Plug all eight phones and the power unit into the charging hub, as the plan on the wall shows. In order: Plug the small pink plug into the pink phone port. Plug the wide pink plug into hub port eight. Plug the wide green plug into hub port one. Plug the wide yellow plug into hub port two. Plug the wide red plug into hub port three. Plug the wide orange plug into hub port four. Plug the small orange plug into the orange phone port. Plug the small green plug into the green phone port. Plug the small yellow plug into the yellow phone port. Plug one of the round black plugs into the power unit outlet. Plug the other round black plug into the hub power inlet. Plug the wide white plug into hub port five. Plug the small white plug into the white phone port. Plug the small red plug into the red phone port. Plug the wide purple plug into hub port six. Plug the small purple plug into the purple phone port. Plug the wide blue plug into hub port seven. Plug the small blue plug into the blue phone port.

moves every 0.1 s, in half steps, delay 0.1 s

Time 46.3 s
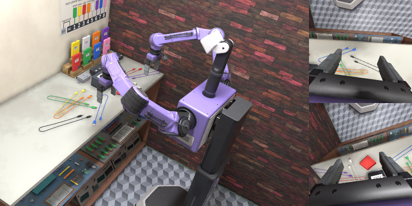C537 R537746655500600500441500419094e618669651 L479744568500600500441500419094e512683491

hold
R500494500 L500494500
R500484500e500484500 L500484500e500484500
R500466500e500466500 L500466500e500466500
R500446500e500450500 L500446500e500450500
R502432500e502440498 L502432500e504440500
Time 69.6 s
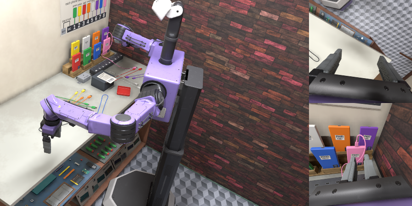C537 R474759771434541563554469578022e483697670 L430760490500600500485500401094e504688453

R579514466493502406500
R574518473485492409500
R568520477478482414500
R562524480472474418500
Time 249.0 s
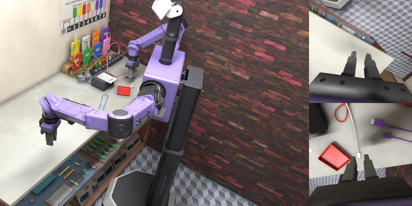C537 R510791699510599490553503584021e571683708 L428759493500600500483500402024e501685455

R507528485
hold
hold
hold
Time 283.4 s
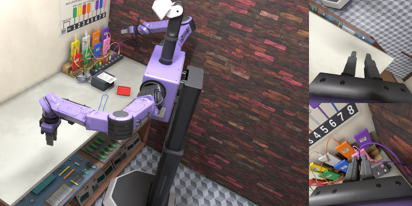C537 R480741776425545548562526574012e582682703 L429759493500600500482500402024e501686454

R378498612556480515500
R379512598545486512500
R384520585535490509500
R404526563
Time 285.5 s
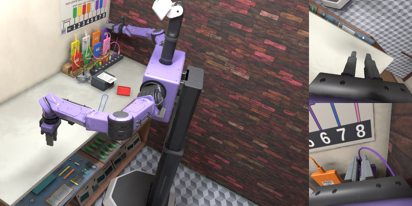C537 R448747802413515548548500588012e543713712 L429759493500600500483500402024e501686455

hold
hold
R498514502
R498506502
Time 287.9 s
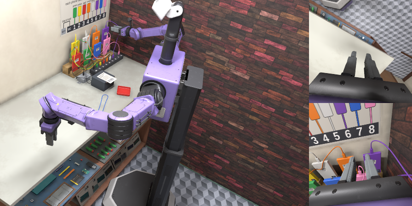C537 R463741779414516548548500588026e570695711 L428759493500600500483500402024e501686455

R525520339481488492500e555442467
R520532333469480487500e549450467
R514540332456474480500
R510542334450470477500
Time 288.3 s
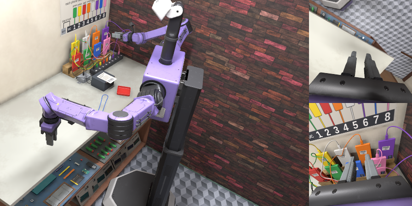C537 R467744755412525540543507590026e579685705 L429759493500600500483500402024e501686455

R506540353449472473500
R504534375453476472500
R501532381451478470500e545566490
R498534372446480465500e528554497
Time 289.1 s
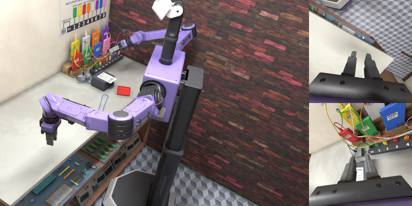C537 R468755711424565494533546582026e588689702 L429759493500600500483500402024e501686455

R493536346448514439500
R494536350454522438500e413520540
R494534354462530439500
R494532354468536441500
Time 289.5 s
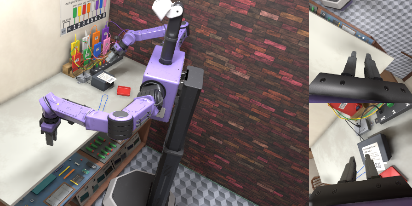C537 R467761687447582478555553565026e578690707 L429759493500600500483500402024e501686455

R492532352474542442500
R492532350481546444500
R492532348485548447500
R491532346489550449500
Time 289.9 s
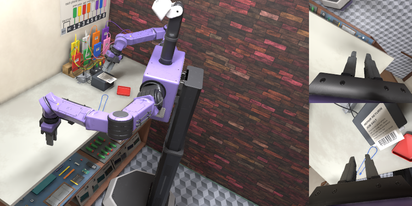C537 R466766664470592474581539543026e561700713 L429759493500600500483500402024e501686455

R493532342493552452500
R493534338498552454500e337604455
R494538336500550460500e339596435
R496544332503548464500
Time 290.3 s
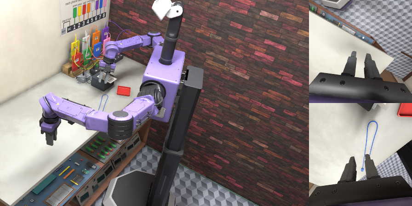C537 R465771639488596476597517517026e536716711 L428759493500600500483500402024e501686455

R498552331503540472500
R498558333502528480500
R499570337501516490500
R499582343
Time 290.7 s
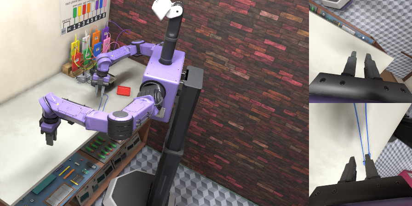C537 R464780613499598480600501497026e513729697 L428759493500600500483500402024e501686455

R499586363
R500576392
R501558428
R500534460
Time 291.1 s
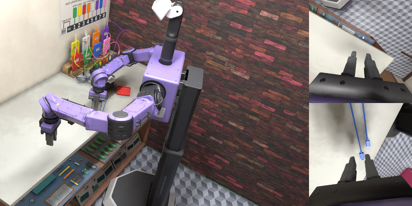C537 R464792593499598480600499494026e502739680 L428759493500600500483500402024e501686455

hold
hold
hold
hold
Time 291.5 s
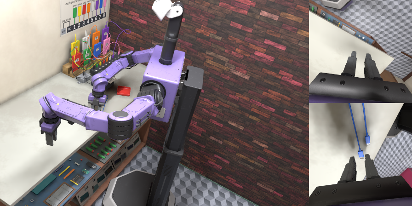C537 R464795589499598480600500495026e501741676 L428759493500600500483500402024e501686455

R500522496
R501544494498498500500
R501556494
R502552496e517526488
R502538500
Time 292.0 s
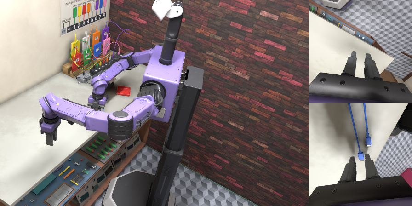C537 R464800588499598479600500495026e502743675 L428759493500600500483500402024e501686455

R502526500
hold
hold
R500502500
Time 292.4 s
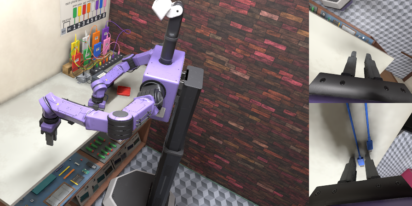C537 R464805588499598479600500496026e504746674 L428759493500600500483500402024e501686455

R500500500500500500475
hold
hold
hold
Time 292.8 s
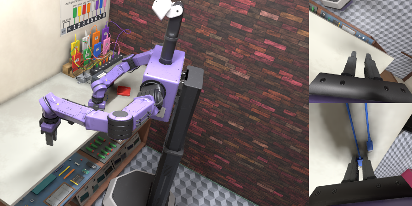C537 R464806588499598479600500496015e504746674 L428759493500600500483500402024e501686455

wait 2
R500470504
R501436508
R499390512502498502500
R499358514504494502500
R499336514508490501500
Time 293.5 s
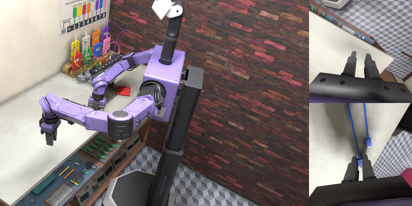C537 R464798589499598479600500496015e502743676 L428759493500600500483500402024e501686455

R501326514512486501500
R501320512516482498500
R501318510518478498500
R501318508520474498500
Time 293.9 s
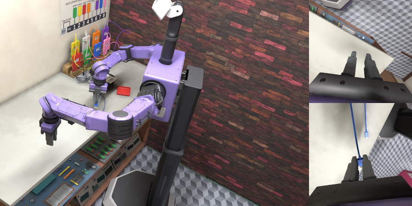C537 R464772591498599484600502502015e495729678 L428759493500600500483500402024e501686455

R499318508520472500500
R497320510522468500500
R497320514520466502500
R496320520521464506500
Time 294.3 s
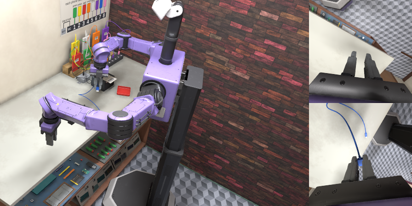C537 R464744593500600494599501516015e487708675 L428759493500600500483500402024e501686455

R496320526517462508500
R495324533515462513500
R496326541511460515500
R495330551510460521500
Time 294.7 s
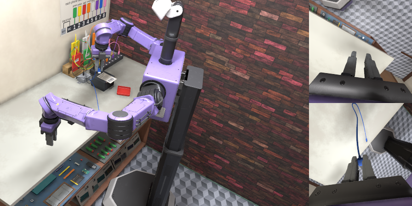C537 R463716597496600504593502536015e487685672 L428760493500600500483500402024e501686455

R494332561506460526500
R495338573503460530500
R500344584501460534500
R505350596498462538500
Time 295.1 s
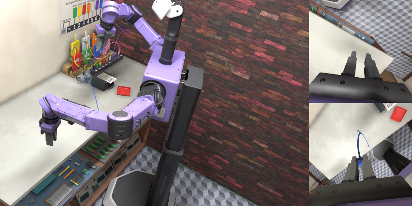C537 R461690605483598505583512555015e498667676 L428760493500600500483500402024e501686455

R510358606494464545500
R517370615489466549500e591512590
R524384622485470552500
R530400628481476554500
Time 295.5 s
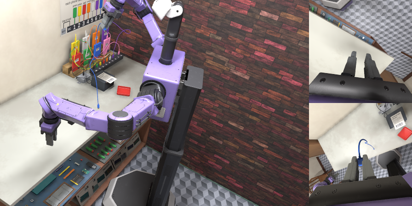C537 R462667620461592496565530570015e512662688 L428759493500600500483500402024e501686455

R539416631479482554500
R545430632477486554500
R551442634475490553500
R557454635473494553500e649602566
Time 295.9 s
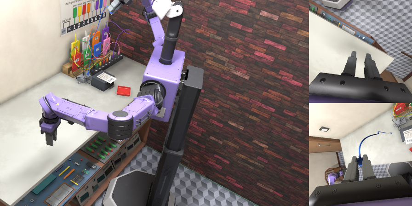C537 R467653641438576481544555572015e527672703 L428759493500600500483500402024e501686455

R561464637471498551500e665604549
R565474638469504551500
R570482640466506547500
R572496646466512543500
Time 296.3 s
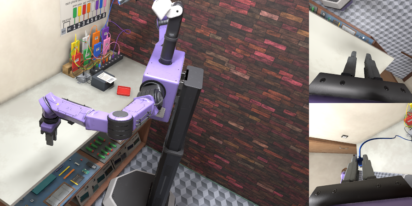C537 R476646662420552469524574563015e551689712 L428759493500600500483500402024e501686454

R574508650466516539500
R577524651465524533500
R577540651464528523500
R574560648467534509500
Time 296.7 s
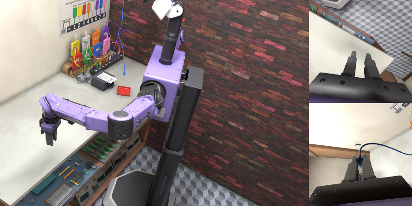C537 R487647685409526468509588546015e576707709 L428759493500600500483500402024e501686455

R570578642467536495500
R563600631474540478500
R555614619478540464500
R544630608483538449500
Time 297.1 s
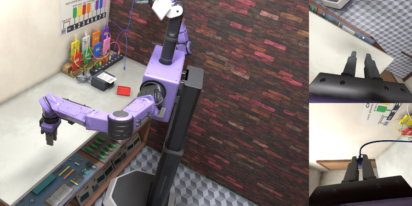C537 R499657708404520482514595527015e589720700 L429759493500600500483500402024e501686455

R535638599488536441500
R527644594496530434500e548456473
R518648589504526431500
R508650588514520432500
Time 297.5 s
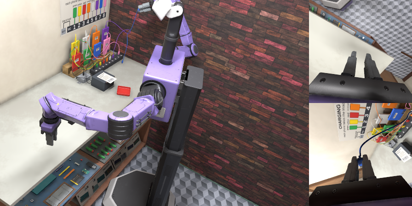C537 R505678724411545498544588515015e597718694 L429759493500600500483500402024e501686455

R500652586524514435500
R492654587537504444500
R486652588548496455500e510478495
R482650584561488468500
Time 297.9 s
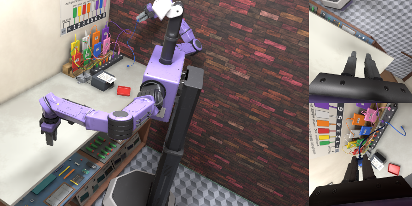C537 R505702738432572511573566517015e600710694 L429759493500600500483500402024e501686455

R479646580569482481500
R477638571574476493500e523540470
R476632563575472503500e525548464
R477626554573470509500e524554460
